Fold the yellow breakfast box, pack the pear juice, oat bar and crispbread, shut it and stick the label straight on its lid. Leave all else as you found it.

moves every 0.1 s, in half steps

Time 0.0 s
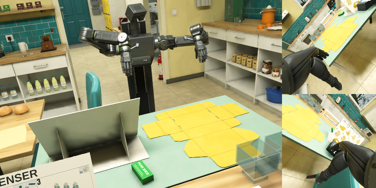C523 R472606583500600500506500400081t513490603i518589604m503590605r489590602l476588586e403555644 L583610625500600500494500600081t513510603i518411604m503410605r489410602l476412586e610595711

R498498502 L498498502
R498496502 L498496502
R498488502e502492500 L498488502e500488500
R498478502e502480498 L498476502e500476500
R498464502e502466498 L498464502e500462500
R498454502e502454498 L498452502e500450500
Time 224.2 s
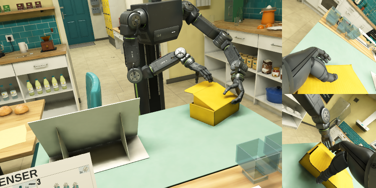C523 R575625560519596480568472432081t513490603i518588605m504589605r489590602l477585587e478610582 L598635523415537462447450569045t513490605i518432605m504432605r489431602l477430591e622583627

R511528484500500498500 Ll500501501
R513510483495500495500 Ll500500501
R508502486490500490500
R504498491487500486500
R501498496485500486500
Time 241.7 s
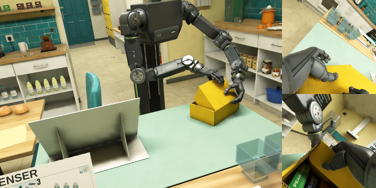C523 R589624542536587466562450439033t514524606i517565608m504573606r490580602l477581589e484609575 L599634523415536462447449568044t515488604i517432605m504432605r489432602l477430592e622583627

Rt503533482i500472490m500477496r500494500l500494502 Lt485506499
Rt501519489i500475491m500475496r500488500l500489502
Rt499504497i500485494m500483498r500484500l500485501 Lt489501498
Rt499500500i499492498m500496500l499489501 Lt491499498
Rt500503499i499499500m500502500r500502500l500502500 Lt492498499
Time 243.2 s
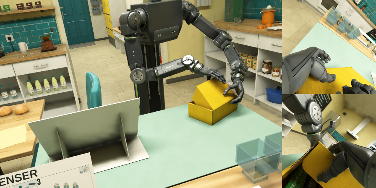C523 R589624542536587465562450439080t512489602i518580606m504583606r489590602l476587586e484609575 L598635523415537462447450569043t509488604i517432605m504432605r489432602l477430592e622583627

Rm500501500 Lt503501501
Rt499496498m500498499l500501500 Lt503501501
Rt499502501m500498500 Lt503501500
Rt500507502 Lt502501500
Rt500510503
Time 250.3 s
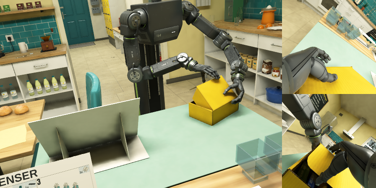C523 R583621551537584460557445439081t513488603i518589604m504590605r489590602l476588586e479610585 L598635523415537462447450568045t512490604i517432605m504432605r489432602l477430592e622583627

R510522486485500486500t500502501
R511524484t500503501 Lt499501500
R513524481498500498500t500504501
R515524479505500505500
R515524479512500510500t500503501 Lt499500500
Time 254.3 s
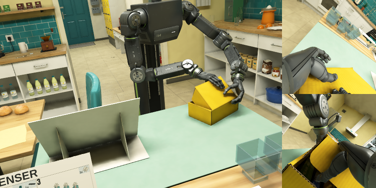C523 R588632546533587464560451436081t514493603i518589604m504590605r489590602l476588586e483610582 L599635523415537462447450569045t513490604i517432605m504432605r489432602l477430592e622583627

hold
Rt500501500
hold
hold
Rt499501500
hold
Rt499500500
hold
hold
hold
hold
hold
Rt500501500
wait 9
Rl501501499
hold
hold
hold
Rl499502499
Rl498503498
hold
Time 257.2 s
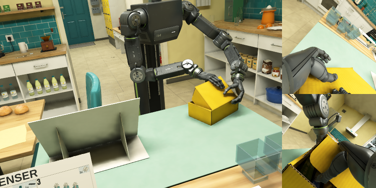C523 R588632546533587464560451436081t513493603i518589604m504590605r489590602l477587586e483610582 L599635523415537462447450569045t513490604i517432605m504432605r489432602l477430592e622583627

hold
hold
hold
Rl499503498
hold
hold
Rl499503498
Rt501500501
hold
Rt501501500
hold
Rt500501500
Rl500501499
Rt499501500
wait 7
Rl499503498
hold
hold
Rl499502498
hold
Rl499502498
hold
Rl499503497
hold
hold
Rl500503497
Rt499501501
hold
Rt499501500
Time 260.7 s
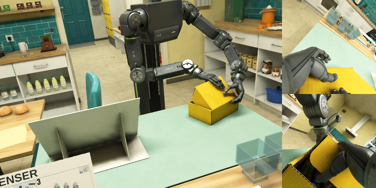C523 R588632546533587464560451436081t513493603i518589604m504590605r489590602l477589585e483610582 L599635523415537462447450569045t513490604i517432605m504432605r489432602l477430592e622583627

Rl499503497
hold
hold
Rl498502498
Rl499500500
Rl500499501
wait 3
Rl500499500
hold
hold
Rt500500501l500501500
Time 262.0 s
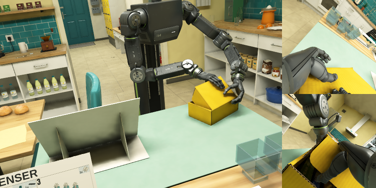C523 R588632546533587464560451436081t513493603i518589604m504590605r489590602l476587585e483610582 L599635523415537462447450569045t513490604i517432605m504432605r489432602l477430592e622583627

hold
hold
hold
hold
hold
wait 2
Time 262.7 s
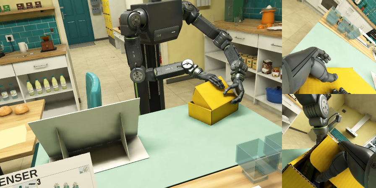C523 R588632546533587464560451436081t513493603i518589604m504590605r489590602l476588585e483610582 L599635523415537462447450569045t513490604i517432605m504432605r489432602l477430592e622583627

Rt501502500
hold
Rl500499500
Rt500501500
hold
Rl500501500
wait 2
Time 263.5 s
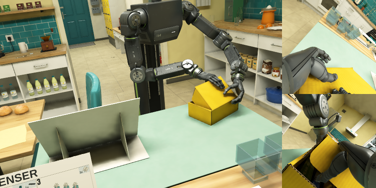C523 R588632546533587464560451436081t513493603i518589604m504590605r489590602l476588585e483610582 L599635523415537462447450569045t513490604i517432605m504432605r489432602l477430592e622583627

hold
hold
hold
hold
hold
hold
Rt499501500
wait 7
Rt500502501l499500500
hold
hold
Rt500501500
hold
Rl500501499
hold
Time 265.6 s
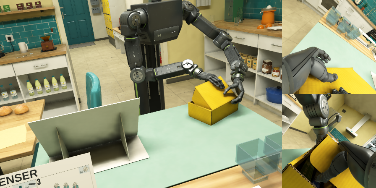C523 R588632546533587464560451436081t513493603i518589604m504590605r489590602l476586587e483610582 L599635523415537462447450569045t513490604i517432605m504432605r489432602l477430592e622583627

Rl500502499
hold
Rl500503498
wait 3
R502502498512502508500 L500498498509500506500
R505506495521504516500 L503498493519500513500
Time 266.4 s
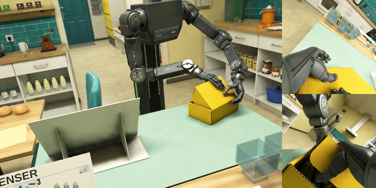C523 R588632546532588465560452436081t513493603i518589604m504590605r489590602l477587586e484610582 L599635523415537462448449568045t513490604i517432605m504432605r489432602l477430592e622583627

R507506493527502524500l499503498e539496469 L506496489526500520500
R507506493527502524500l499501499e537494455 L508498488528500521500
R505506495522500520500e530494454 L508498488528500521500
R503508495517500517500 L506498489528500519500
R500508498515500516500i500497501 L506498491523500516500
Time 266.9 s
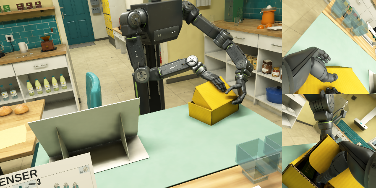C523 R589633545520596479564471429081t513492603i518592603m504592605r489590602l477586587e490609576 L600635521410531468456431557045t513490604i517432605m504432605r489432602l477430592e621581620

R498508500513500514500m500497500l500502499 L505498493521500513500
R496508503512500512500i500496502
R495506505510500508500i500497501m500497500
R493506507507500507500m500499500
R493506507507500505500m500500501
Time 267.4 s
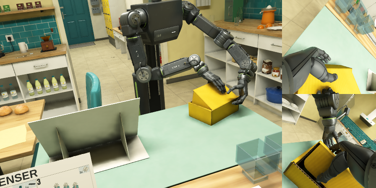C523 R588634545513598485566480427081t513493603i518590604m504590605r489590602l477588586e492609575 L601635520409528471460423551045t513490604i517432605m504432605r489432602l477430592e620580616

R492506510507500507500
R492504510507500507500
hold
Rt500498500m500497500
Rt500497500i500496501
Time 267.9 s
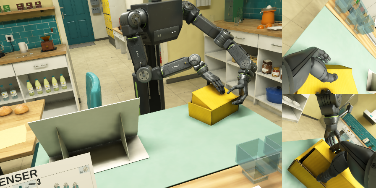C523 R587635547510599489566485426081t513493603i518590604m504591605r489590602l477588586e493609576 L601634520409528471460423551045t513490604i517432605m504432605r489432602l477430592e620579616

Rt500496500
hold
Rt500499500m499497501
hold
R496500503
R488492514495500493500m500497501
R479486528488502488500
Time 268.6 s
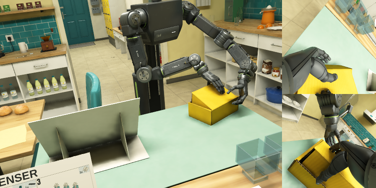C523 R587635547510599489566485426081t513489603i518589604m503590605r489590602l477588586e493609576 L601635520409528471460423551045t513490604i517432605m504432605r489432602l477430592e620579616

R469484540480502481500i500496501
R464490547476500480500i500500501m501500500 L496498501
R466504547476500480500i500503500m500502499
R469518542478500482500m500502499
R476530535483500483500
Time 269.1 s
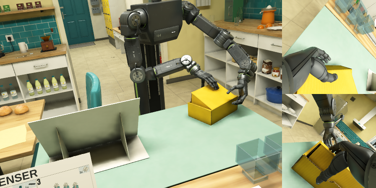C523 R582634554521595476563469429081t513489603i518589604m503590605r489590602l477588586e482610583 L601634520409528471460424551045t513490604i517432605m504432605r489432602l477430592e620580616

R481538528485498484500
R485540519485498486500
R488544514485498486500e480498504
R492540510488500488500e488498500
R495536507488500490500m500498501
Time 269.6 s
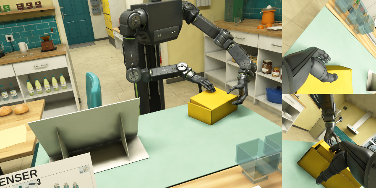C523 R579641558531589465559454434081t513489603i518589604m503591605r489590602l477588586e476610585 L601635520409528471460424551045t513490604i517432605m504432605r489432602l477430592e620579616

R496530503
R496526503m501497501
hold
hold
Rm500496500
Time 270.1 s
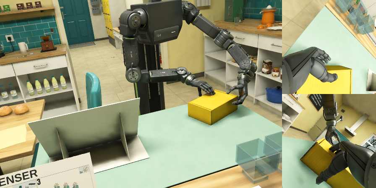C523 R579646558533586462558450435081t513489603i518589604m504591605r489590602l477588586e476610585 L601635520409528471460424551045t513490604i517432605m504432605r489432602l477430592e619579615

Ri500499500
Rm500496501
Rm500496501
Rm500496501
hold
Ri500501500m500501500
Rm500501500
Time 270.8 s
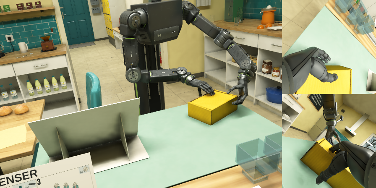C523 R579646558533587462558450435081t513489603i518588604m503590605r489590602l477588586e476610585 L601635520409528471460424551045t513490604i517432605m504432605r489432602l477430592e619579615

Ri501501500r500487502l500496502
Ri502500500m501499500r500460493l502476506
Ri502500500m502499500r502446469l505451493
R498502500r502454456l506450469
Rr503467461l503470461
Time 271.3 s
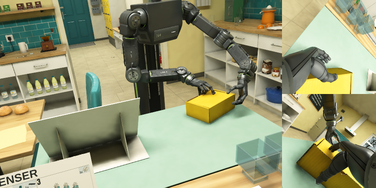C523 R579645558533586462558450436081t513489603i520589604m505590605r490541579l481539580e475610585 L601635520409528471460424551045t513490604i517432605m504432605r489432602l477430592e619579615

Rr501493478l501494472
Rr501499494
R498498500l501500498
R491472508500498498500r500500498l500500498
R480440516497494494500
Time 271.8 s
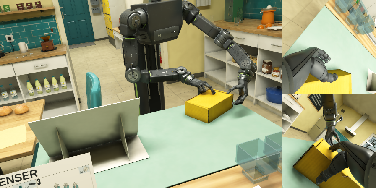C523 R579644559534586462558450436081t513489603i520589604m505590605r492534557l482533551e475610585 L601635520409528471460423551045t513490604i517432605m504432605r489432602l477430592e619579615

R467412520491496494500
R450400517486502492500
R420412506483514495500e434488516
R385430492481526497500t500502500i500496501m500498500e416482521
R361454485480534502500t500507501i500490501m500492500e407474523
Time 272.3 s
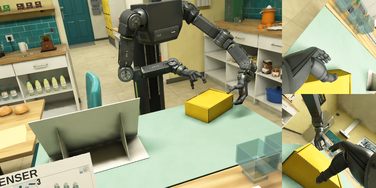C523 R565628560534582453552442437081t513491603i520587605m505589605r492534556l482533550e464608588 L601635520409528471460424551045t513490604i517432605m504432605r489432602l477430592e619579615

R352468480480538502500t500512501i500486501m500488500e402468534
R352480480478540504500t500515501i500488500m500488500e406458552
R352484478478540504500t500513500i500489500m500488500e411450569
R352488480478540504500t500512500i500488500m500488500e414442576
R350492480478540504500t500514500i500488500m500488500e422436585
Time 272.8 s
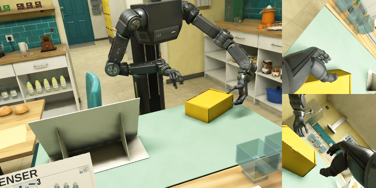C523 R539624556520576438539436434049t513508604i520569605m505571605r492534556l482533550e445600598 L601635520409528471460424551045t513490604i517432605m504432605r489432602l477430592e619579615

R350494480478538504500t500506500i500495500m500488500e432432583
R350498480479538506500t500504500i500495500m500495500e442430582
R350500480479538506500t500503500m500496500e449434566
R352504478479540506500e463438564
R352508478477540506500i500498500m500498500e478440569
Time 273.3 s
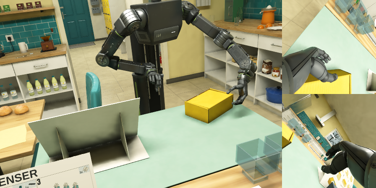C523 R507624550499566425522427435030t513518605i520560605m505560605r492534556l482533550e432587611 L600635520409528471460424551045t513490604i517432605m504432605r489432602l477430592e619580615

R352512478478540504500t501512497i500493498m500493498r500500498l501500498e490446571
R352516480479538506500t500501500i501500500m500499500r500500499l501500500e506452576
R352518480479538506500i500502500m500501500e515462570
R352520480479538506500r500500501l500500501e513474550
R352524480481540506500e517486536
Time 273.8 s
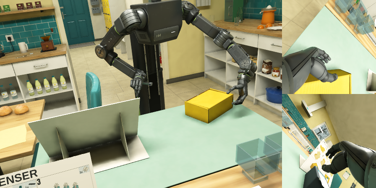C523 R478627546477555419509419442027t513519605i520560605m505559605r492533555l482533550e432577624 L601635520409528471460424551045t513490604i517432605m504432605r489432602l477430592e619579615

R352528480480540504500e523500528
R356532479480538504500e523510516
R388526486484530503500
R431516492
hold
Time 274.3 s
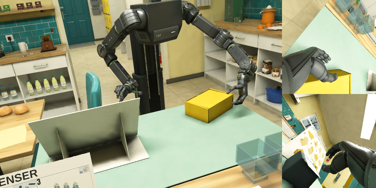C523 R455631542461546420500413450028t513519605i520560605m505559605r492533556l482533550e434578627 L600634520409529471460424551045t513490604i517432605m504432605r489432602l477430592e619579615

hold
hold
hold
R492534487
R483564473
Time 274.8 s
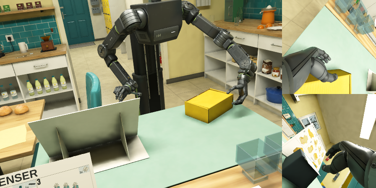C523 R454633541460546421500413450028t513519605i520560605m505559605r492533556l482533550e435579627 L601634520409528471460424551045t513490604i517432605m504432605r489432602l477430592e619579615

R476570460
R476554456t500504500i500498500m500498500
R478530455t500506500i500496500m500496500
R480516459i500496500m500496500e507518481
R484506470t500505500i500496500m500496500e507510493
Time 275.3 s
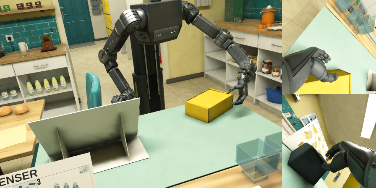C523 R450642532460545420500413451019t513524605i520556605m505556605r492533556l482533550e436586619 L600635520409529471460424551045t513490604i517432605m504432605r489432602l477430592e619579615

Rt500505500i500496500m500496500
Ri500496500m500496500
Rt500505500i500496500m500496500
Rt500505500i500495500m500496500
Rt500505500i500495500m500496500
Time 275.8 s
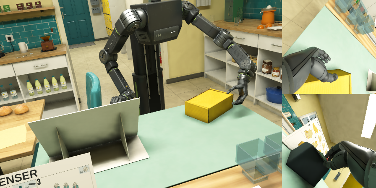C523 R449642531460546421500413450006t513531605i520550605m505550605r492533556l482533550e437587619 L600635520409528471460424551045t513490604i517432605m504432605r489432602l477430592e619579615

R500500502t500505500i500495500m500495500
Rt500505500i500495500m500495500
Ri500499500m500495500
Rt500502499i500498499m500499500
Rt501507497i499495498m500498498r500500499l500500499
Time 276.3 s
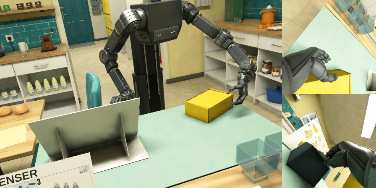C523 R449642531460546421500413450000t513534605i520548606m505545606r492533556l482533550e437587619 L600635520409528471460424551045t513490604i517432605m504432605r489432602l477430592e619579615

Rt501511495i499493497m499496497r500500498l500500498
Rt501513495i498492497m499495497r500500497
Rl501500498
R500496502r500500498l501501498
R500484500r500500498
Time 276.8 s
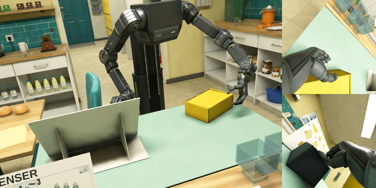C523 R449642531460546421500413450000t512536604i520547605m505545605r492533552l482533547e437587619 L600635520409528471460424551045t513490604i517432605m504432605r489432602l477430592e619579615

R500468498r500500498l500500498
R499452494t502510496r500500498l500500498
R500438490r500500498
R498426480t501506498i499496499m500496499r500500498l500500498
R499418472m500496498r500501498
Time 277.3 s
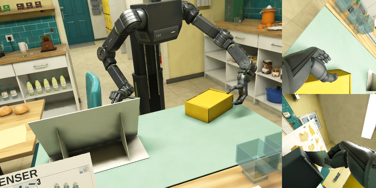C523 R449632529460546421500414450000t512536604i519546605m505545605r492533549l482534544e434583621 L600635520409528471460424551045t513490604i517432605m504432605r489432602l477430592e619579615

R500406467t501507498i499495499m500495498l500501498
R501400469t501509497i499494498
R500420480t501508497i500495498m500496498r500501499
Rt501509497i499495498
Rt502511496i499495498m500495497
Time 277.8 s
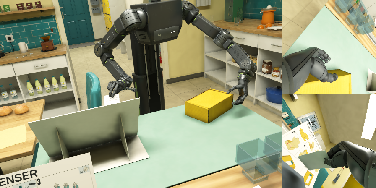C523 R449617524460546421500414450000t512536604i520545605m505545605r492535548l482535543e430577623 L600635520409528471460424551045t513490604i517432605m504432605r489432602l477430592e619579615

R498494500t501507498i499496499m500496498r499501499
hold
Ri499496498
R507498503 Lt500497500i500503500m500503500r500503500l500503500
R544496508498492500500 Lt500495500i500505500m500505500r500505500l500505500
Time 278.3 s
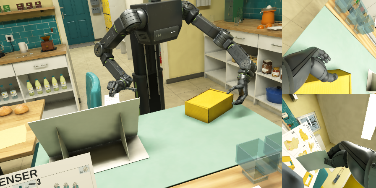C523 R450617524460546421500413450000t513536604i520546605m506545605r491536547l482535543e430577623 L600635520409528471460424551042t513488604i517433605m504434605r489433602l477431592e619579615

R588492517498486500500 Lt500495500i500505500m500505500r500505500l500505500
R622490523498478498500 Lt500496500i500505500m500505500r500505500l500505500
R639488526496476499500t501508497i499495498m499495497e525532493 Lt500496500i500505500m500505500r500505500l500505500
R645488527496474499500t501509496e518536478 Lt500496500i500505500m500505500r500505500l500505500
R645490527496474499500t501510496i499494498m499494497e522540474 L498496502500502498500t500496500i500505500m500505500r500505500l500505500
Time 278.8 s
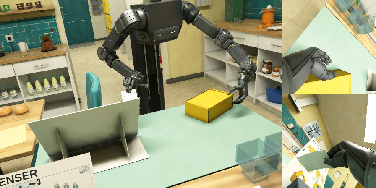C523 R474615528471544415506412452000t512536604i520546605m505545605r491536547l482535543e435582623 L601635520409528471460424551028t513482604i517441605m504442605r489441602l477439592e619580615

R645490527496474499500r500501500 L496486501496512491500t500496500i500505500m500505500r500505500l500505500
R645490525496474499500e536546473 L492476499492522479500t500496500i500505500m500505500r500505500l500505500
R647490524495474497500e538550463 L488468500489532472500t500496500i500505500m500505500r500505500l500505500
R647492524498474498500e544552460 L484466501486536468500t500496500i500505500m500505500r500505500l500505500
R647494526498472498500e553552466 L484464503486538466500t500496500i500505500m500505500r500505500l500505500
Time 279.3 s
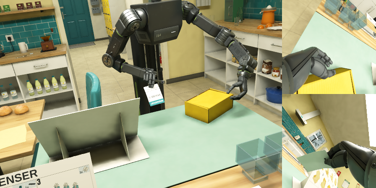C523 R503613532485542411513411456000t512536604i520546605m505545605r491536547l482535543e442591617 L599630520410541484459433562015t513476604i517449605m504449605r489449602l477447592e621577614

R647496526498472498500e558552461 L482468503486540466500t500496500i500505500m500505500r500506500l500505500
R649498526496472499500e561552452 L480468504485540464500t499496500i500505500m500505500r500506500l500505500
R649500524495472497500 L478472504488540466500t499496500i500505500m500505500r500506500l500505500
R649502524496472499500 L476474504488538466500t500495500i500505500m500505500r500505500l500505500
R647504524498472498500e580544457 L477478506488538466500t500495500i500504500
